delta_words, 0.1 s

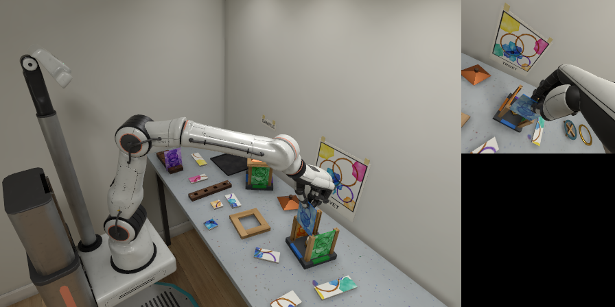R 282 639 755, 7 100 4, 93 -8 35, 0, tips 21 57 177, 34 76 178, 9 76 178, -14 61 80, -31 60 72. Base. Camera 903, 1 51 86, 100 -2 0

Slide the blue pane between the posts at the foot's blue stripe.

R down 19 away 1t500514496i498494497m499493497r499500500l501500500
